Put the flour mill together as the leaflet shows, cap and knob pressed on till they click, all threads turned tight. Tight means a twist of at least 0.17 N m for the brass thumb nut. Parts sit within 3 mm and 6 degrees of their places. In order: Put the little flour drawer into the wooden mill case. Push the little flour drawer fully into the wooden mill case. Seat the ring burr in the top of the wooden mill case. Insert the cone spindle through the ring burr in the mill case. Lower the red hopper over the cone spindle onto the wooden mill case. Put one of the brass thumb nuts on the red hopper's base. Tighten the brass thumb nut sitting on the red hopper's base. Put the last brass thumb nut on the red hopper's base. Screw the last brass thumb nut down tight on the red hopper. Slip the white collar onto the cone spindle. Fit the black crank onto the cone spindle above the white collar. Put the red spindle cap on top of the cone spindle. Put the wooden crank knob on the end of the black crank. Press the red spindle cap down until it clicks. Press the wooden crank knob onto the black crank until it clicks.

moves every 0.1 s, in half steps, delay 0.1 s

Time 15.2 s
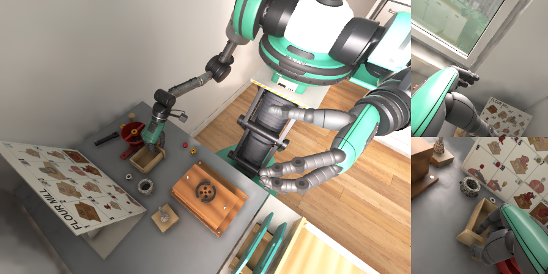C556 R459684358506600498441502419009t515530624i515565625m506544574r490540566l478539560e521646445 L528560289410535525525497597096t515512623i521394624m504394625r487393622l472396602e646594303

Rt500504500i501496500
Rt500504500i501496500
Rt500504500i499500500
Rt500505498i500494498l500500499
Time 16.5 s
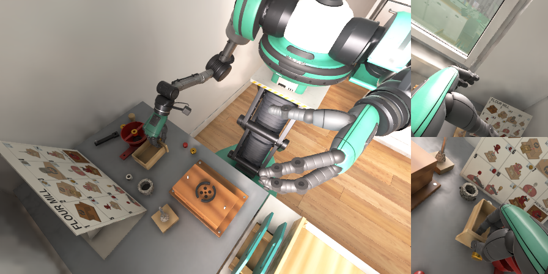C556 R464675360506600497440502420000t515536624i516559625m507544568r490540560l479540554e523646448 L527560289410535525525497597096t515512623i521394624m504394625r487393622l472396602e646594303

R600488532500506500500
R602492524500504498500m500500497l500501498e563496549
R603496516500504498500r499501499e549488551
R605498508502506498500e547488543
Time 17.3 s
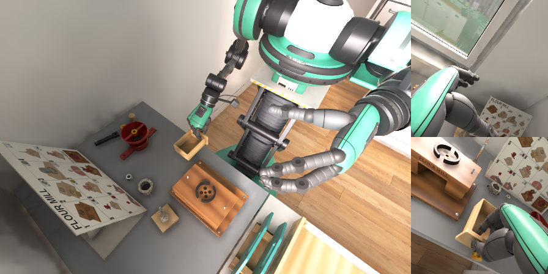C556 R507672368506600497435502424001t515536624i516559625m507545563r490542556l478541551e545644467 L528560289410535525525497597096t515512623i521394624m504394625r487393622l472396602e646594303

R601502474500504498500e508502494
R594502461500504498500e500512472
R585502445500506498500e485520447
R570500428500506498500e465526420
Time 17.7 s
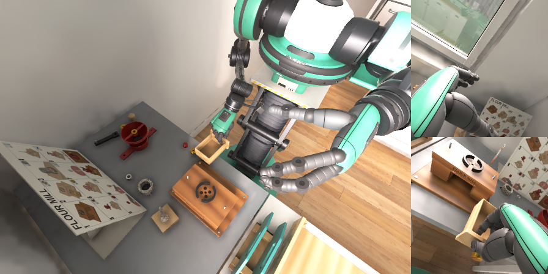C556 R528672363506600497431502427001t515536624i516559625m507546563r490543556l478541551e547644465 L528560289410535525525497597096t515512623i521394624m504394625r487393622l472396602e646594303

R551498413500504500500e450526397
R533504412500504500500e448518395
R522512423e453506410
R513520447500502498500e457498440
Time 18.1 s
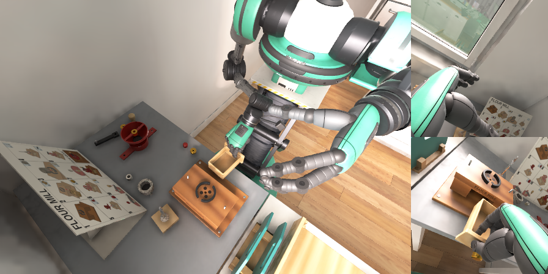C556 R540673346505600497428502430001t515536624i516559625m507546563r490543556l478541551e539649446 L528560289410535525525497597096t515512623i521394624m504394625r487393622l472396602e646594303

R505528476e458496472
R500524496e470496496
R498512502e486498503
Re496498502
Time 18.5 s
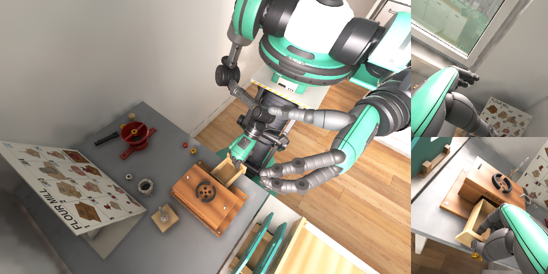C556 R542678339506600497428502431001t515536624i516559625m507546563r490543556l478541551e531649437 L528560289410535525525497597096t515512623i521394624m504394625r487393622l472396602e646594303

hold
hold
R498502494498502508500
R493506490499502512500
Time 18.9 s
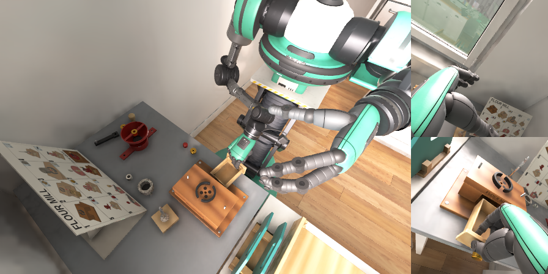C556 R542679339506600497428502431001t515536624i516559625m507546563r490543556l478541551e530649438 L528560289410535525525497597096t515512623i521394624m504394625r487393622l472396602e646594303

R489506487499500510500
R489502485
R497500486
R507498488
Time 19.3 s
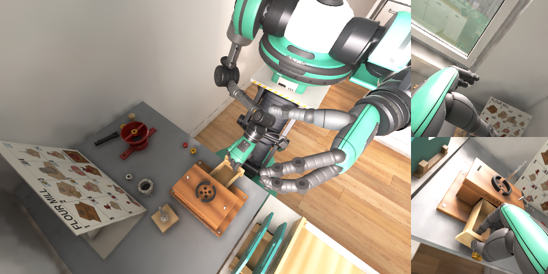C556 R540680336500600496427497431001t515536624i516559625m507546563r490543556l478541551e530649435 L528560289410535525525497597096t515512623i521394624m504394625r487393622l472396602e646594303

R508498492
R500498494
R494498496500498500500
R490498497500496500500
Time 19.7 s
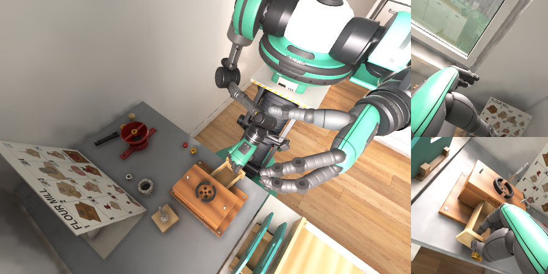C556 R540680334500600496427497431001t516536624i516559625m507546563r490543556l478541551e531649433 L528560289410535525525497597096t515512623i521394624m504394625r487393622l472396602e646594303

R488500497500494500500
R488500497500494500500
R492498498
hold
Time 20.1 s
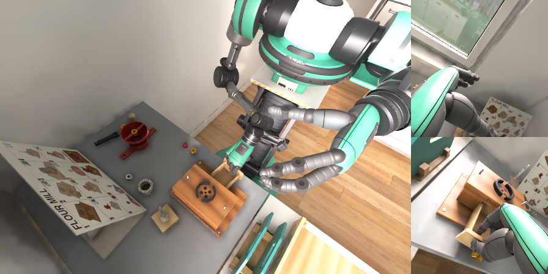C556 R538680333500600496430497429001t516536624i516559625m507546563r490543556l478541551e529648433 L528560289410535525525497597096t515512623i521394624m504394625r487393622l472396602e646594303

hold
hold
R488500495498492502500
R475500487498486502500
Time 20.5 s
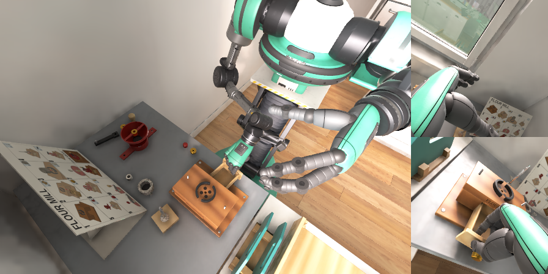C556 R538680333500600496431497428001t516536624i516559625m507546563r490543556l478541551e529648433 L528560289410535525525497597096t515512623i521394624m504394625r487393622l472396602e646594303

R467500482498486502500
R467500478498488502500
R471500476498492502500
R479500479
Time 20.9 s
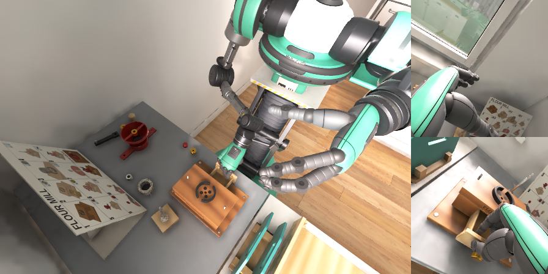C556 R531680329499600495438495422001t516536624i516559625m507546563r490543556l478541551e524647433 L527560289410535525525497597096t515512623i521394624m504394625r487393622l472396602e646594303

R489498487500498500500
hold
hold
hold
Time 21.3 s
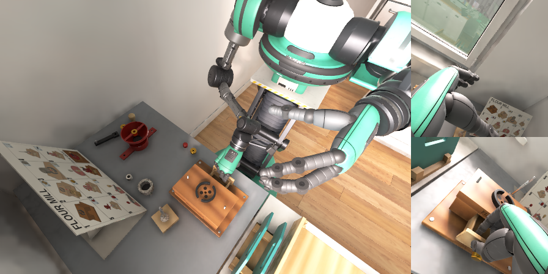C556 R529680326499600495439495421001t516536624i516559625m507546563r490543556l478541551e523646431 L528560289410535525525497597096t515512623i521394624m504394625r487393622l472396602e646594303

R500500502t501513495i502486495
Rt501500500i500499500
Rt500499500i500501500
Rt500499500i500501500
Rt500498500i500501500
Rt500498500i500502500
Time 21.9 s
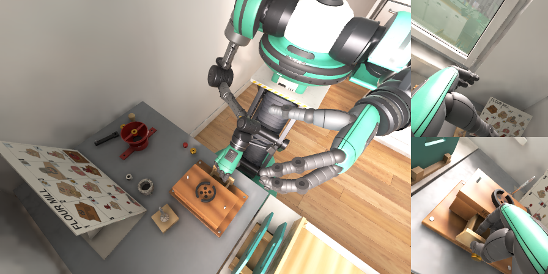C556 R529680327499600495439495421004t516534624i515562625m507546563r490543556l478541551e523646431 L528560289410535525525497597096t515512623i521394624m504394625r487393622l472396602e646594303

Rt500494500i500505500m500498503r500498503l500500502
Rm500499503r500499503l500499503
Ri500502500m500500506r500498506l501498506
Rm500500506r500499504
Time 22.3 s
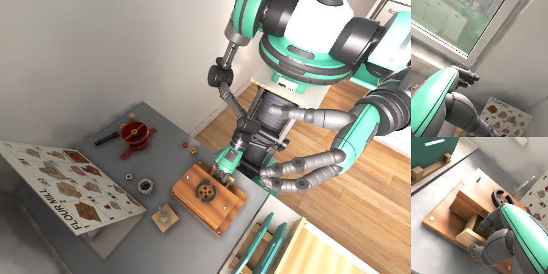C556 R529680327499600495439495421011t515529624i516566625m507544565r490542559l478541553e523646431 L528560289410535525525497597096t515512623i521394624m504394625r487393622l472396602e646594303

R500490500m499500505l500500503
R500472500r500500502l500500502
R505464512500500498500m500500502r500500502l500500502e492498500
R516468535502502496500i499500500m500500502r500500502e495500520
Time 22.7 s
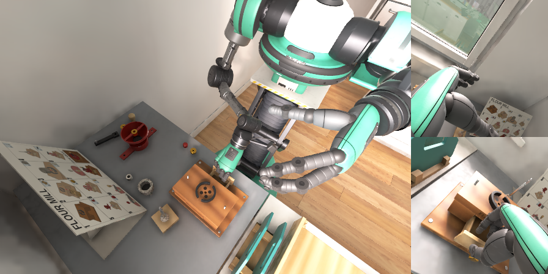C556 R529677327499600495439495421012t515528624i516566625m506544571r490541563l478539558e523646431 L528560289410535525525497597096t515512623i521394624m504394625r487393622l472396602e646594303

R525480557502502494500m500500502r500500502e502504540
R530490568502504492500m500500502e507504554
R527512561e505502554
R520536543502502496500r500499501
